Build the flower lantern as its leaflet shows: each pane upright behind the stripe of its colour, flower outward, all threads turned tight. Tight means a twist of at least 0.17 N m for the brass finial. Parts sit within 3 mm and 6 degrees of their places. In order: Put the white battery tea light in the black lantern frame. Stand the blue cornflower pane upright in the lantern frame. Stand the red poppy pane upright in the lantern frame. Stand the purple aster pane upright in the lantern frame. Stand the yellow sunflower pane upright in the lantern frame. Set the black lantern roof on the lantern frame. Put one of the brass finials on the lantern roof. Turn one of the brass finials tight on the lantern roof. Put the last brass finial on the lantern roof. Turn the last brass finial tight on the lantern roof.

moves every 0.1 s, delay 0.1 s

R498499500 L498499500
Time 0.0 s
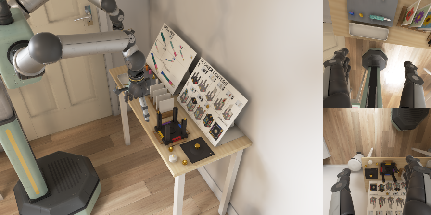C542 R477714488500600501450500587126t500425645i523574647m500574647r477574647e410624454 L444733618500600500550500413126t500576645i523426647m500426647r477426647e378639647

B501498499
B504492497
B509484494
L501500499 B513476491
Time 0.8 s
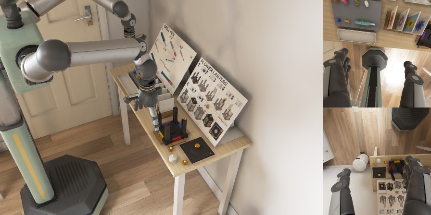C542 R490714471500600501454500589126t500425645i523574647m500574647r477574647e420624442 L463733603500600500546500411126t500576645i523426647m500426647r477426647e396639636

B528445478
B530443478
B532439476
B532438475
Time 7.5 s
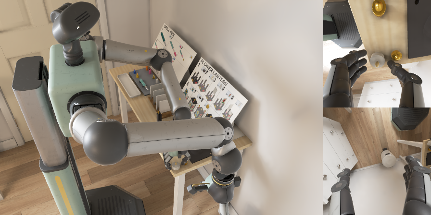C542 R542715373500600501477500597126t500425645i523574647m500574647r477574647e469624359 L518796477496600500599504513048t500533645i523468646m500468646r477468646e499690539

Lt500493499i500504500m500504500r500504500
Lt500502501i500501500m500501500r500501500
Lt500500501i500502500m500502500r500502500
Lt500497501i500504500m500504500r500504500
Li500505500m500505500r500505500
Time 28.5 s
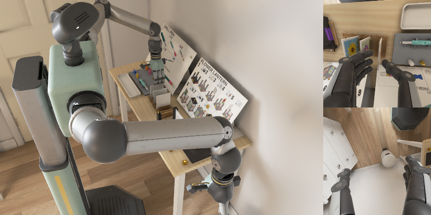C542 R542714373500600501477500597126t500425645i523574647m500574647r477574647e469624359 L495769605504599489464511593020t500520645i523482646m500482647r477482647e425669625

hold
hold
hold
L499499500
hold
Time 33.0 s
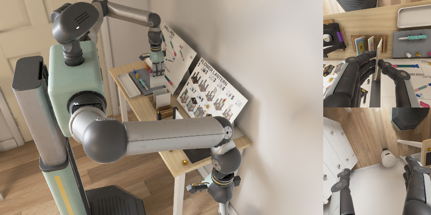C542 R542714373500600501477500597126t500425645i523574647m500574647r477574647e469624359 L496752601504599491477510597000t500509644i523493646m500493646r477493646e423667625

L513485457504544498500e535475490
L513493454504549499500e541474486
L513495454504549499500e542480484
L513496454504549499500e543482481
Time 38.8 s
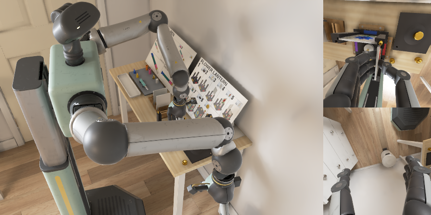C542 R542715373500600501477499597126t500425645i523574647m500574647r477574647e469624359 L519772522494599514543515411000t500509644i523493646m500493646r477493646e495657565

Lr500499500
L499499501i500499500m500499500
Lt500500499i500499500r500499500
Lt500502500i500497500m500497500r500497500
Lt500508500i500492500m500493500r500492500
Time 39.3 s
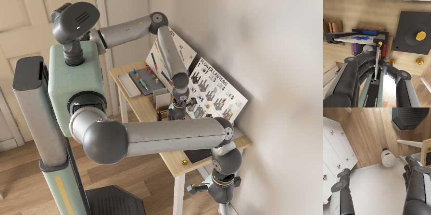C542 R542715373500600501477499597126t500425645i523574647m500574647r477574647e469624359 L519774522494599514543515411002t500511644i523491647m500491646r477491646e495659564

Lt500510500i500492500m500492500r500492500
Lt500507500
Lm500496500
L499497501i500498500r500498500
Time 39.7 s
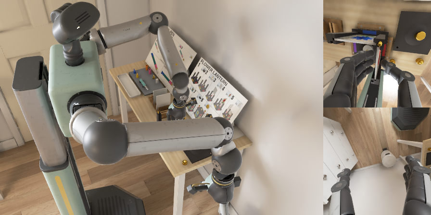C542 R542715373500600501477499597126t500425645i523574647m500574647r477574647e469624359 L519774522494599514543515411015t500518644i523484646m500485646r477485646e495659564

L499491501
L498482502e496486502
L497474505e493479505
L494474516500501500500
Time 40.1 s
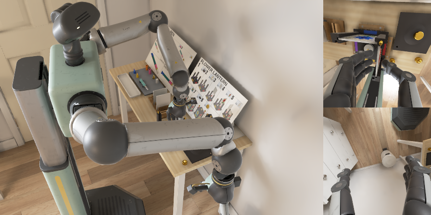C542 R542715373500600501477499597126t500425645i523574647m500574647r477574647e469624359 L519770522494599514543515411020t500520644i523482647m500482646r477482646e494656565

L490486534499501500500
L486497549499501500500
L484502556499502500500
L483503556499502500500
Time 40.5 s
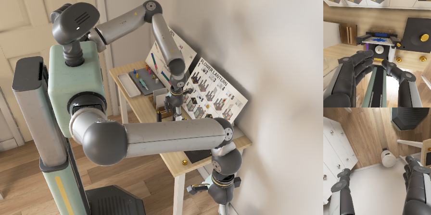C542 R542715373500600501477499597126t500425645i523574647m500574647r477574647e469624359 L515764535494599513542514410020t500520644i523482647m500482646r477482646e487649577

L483503556499501499500e468509547
L483502554499501499500e465512545
L483503554499502500500e462516543
L484503555e461514538
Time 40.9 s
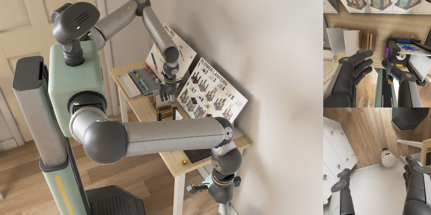C542 R542715373500600501477499597126t500425645i523574647m500574647r477574647e469624359 L510765556495599512540513409020t500520644i523482647m500482646r477482646e473652598

L483504557500501500500e459510533
L485503553500502499500e459514529
L486503548e463516524
L488504537500501500500
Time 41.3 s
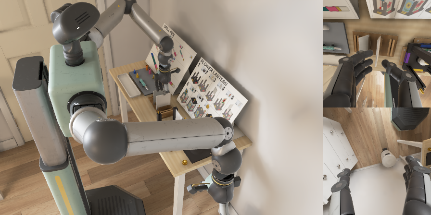C542 R542715373500600501477499597126t500425645i523574647m500574647r477574647e469624359 L502767582496599510537511408020t500520644i523482647m500482646r477482646e455658613

L493506521
L498507508
L499504502
L499501500500500500500
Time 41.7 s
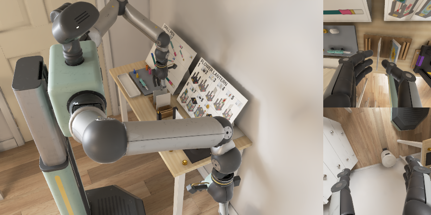C542 R542714373501600501477500597126t500425645i523574647m500574647r477574647e469624359 L499769593496599510537511408020t500520644i523482647m500482646r477482646e448661618

hold
hold
L498500501
hold
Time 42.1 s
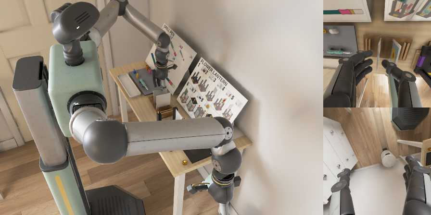C542 R542714373500600501477500597126t500425645i523574647m500574647r477574647e469624359 L500770593496599510537511408020t500520644i523482647m500482646r477482646e448661618

hold
hold
L499506500e501508501
L499514500i500502500m500501500r500501500e503515501
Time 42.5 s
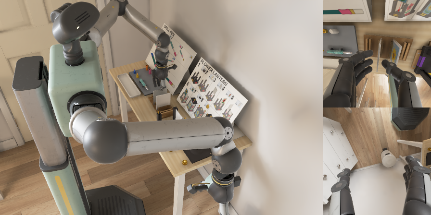C542 R542714373500600501477500597126t500425645i523574647m500574647r477574647e469624359 L499770593496599510537511408020t500520644i523482647m500482646r477482646e447661618

L499517500t500501500i500501500m500499500r500499500
L499515500t500494498i500504499m500503499r500503499
L498509500t500500501i500501500m500501500r500501500
L499503500500500499500t500498501i500501500m500502500r500502500
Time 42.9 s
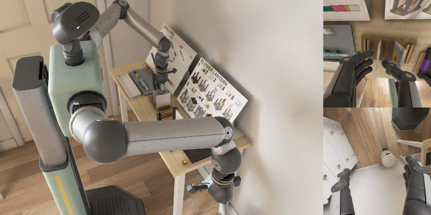C542 R542714373500600501477500597126t500425645i523574647m500574647r477574647e469624359 L499777593495599510537511408018t500518644i523484646m500483646r477483646e449667618

Lt500493498i500504499m500503499r500504499
Lt500500501i500501500m500500501r500500501
Lt500498501i500504501m500503501r500503501
Lt500498501i500503501m500503501r500503501
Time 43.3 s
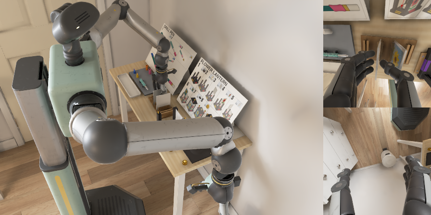C542 R542714373500600501477500597126t500425645i523574647m500574647r477574647e469624359 L499778593496599510537511408014t500516644i523486646m500485646r477485646e449667618

Lt500496500i500504500m500505500r500505500
Lt500495500i500506500m500505500r500506500
Lt500495500i500506500m500505500r500505500
Lt500496500i500505500m500505500r500505500
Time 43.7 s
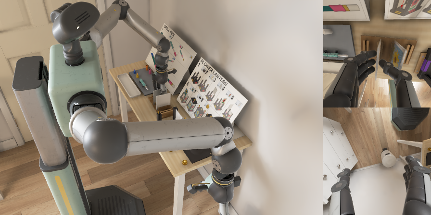C542 R542714373500600501477500597126t500425645i523574647m500574647r477574647e469624359 L499778593496599510537511408006t500513645i523491647m500489647r477490647e449667618

Li500502500m500506500r500505500
Lt500494497i500504498m500503498r500504498
Lt500483491i500510495m500508496r500508496
Lt500473484i500515492m500512493r500513493
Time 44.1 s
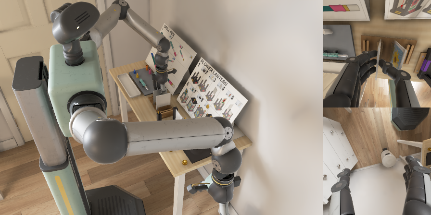C542 R542714373500600501477500597126t500425645i523574647m500574647r477574647e469624359 L499777593496599510537511408000t500511645i523493647m500493647r477493647e449667618

Lt500472483i500516492m500514493r500514493
hold
Lr500515493
Lt500474484
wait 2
L499493500
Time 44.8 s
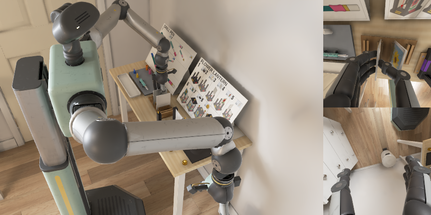C542 R542714373500600501477500597126t500425645i523574647m500574647r477574647e469624359 L499778593496599510537511408000t500509644i523494646m500494646r477493646e449667618

L499486500
L499479500
L499473500
L500464499
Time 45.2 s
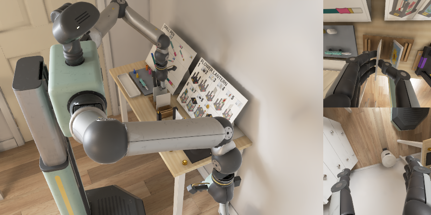C542 R542714373500600501477500597126t500425645i523574647m500574647r477574647e469624359 L499771593496599510537511408000t500509644i523494646m500493646r477493646e447665619

L500458496
L501457488e500478496
L503459478500499501500e511471489
L506466465500498501500e521468483
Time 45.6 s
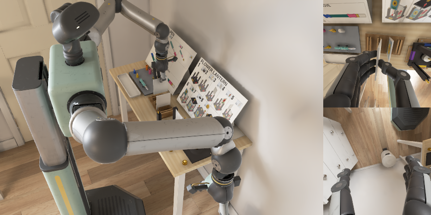C542 R542714373500600501477500597126t500425645i523574647m500574647r477574647e469624359 L500754590497599510537510408000t500509644i523494646m500494646r477493646e444658619

L509475454e530468476
L510485448500498501500e536475473
L510490446500498500500e538484471
L509493446500497500500e537490470
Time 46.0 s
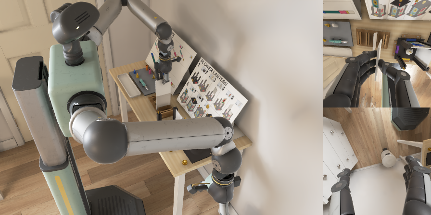C542 R542714373500600501477500597126t500425645i523574647m500574647r477574647e469624359 L503745573496599510539511409000t500509644i523494646m500494646r477493646e455645609

L509494447e535486466
L508495452499498500500e530483464
L507497461499498500500e524489470
L503503476
